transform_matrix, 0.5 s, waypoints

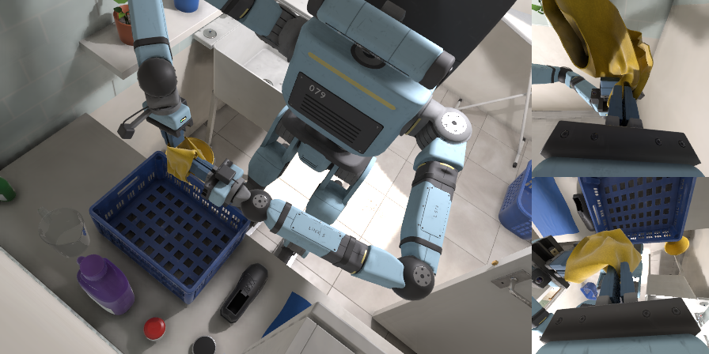R 550 -240 1374, 0 24 -97, 0 -97 -24, 6. L 562 -163 1355, 10 -99 7, 99 10 7, 2. Camera 935 116 2107, -52 -15 -84, -56 80 20
right matrix: 1.000 0.001 -0.004 0.550 0.002 -0.971 0.240 -0.240 -0.004 -0.240 -0.971 1.374; gripper: 0.006
left matrix: 0.080 0.992 0.098 0.562 -0.065 0.103 -0.993 -0.163 -0.995 0.073 0.072 1.355; gripper: 0.002

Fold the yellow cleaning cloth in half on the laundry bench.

right matrix: 1.000 -0.001 0.002 0.549 -0.001 -0.927 0.375 -0.235 0.002 -0.375 -0.927 1.350; gripper: 0.005
left matrix: 0.045 0.993 -0.106 0.556 0.176 -0.112 -0.978 -0.137 -0.983 0.025 -0.180 1.368; gripper: 0.000
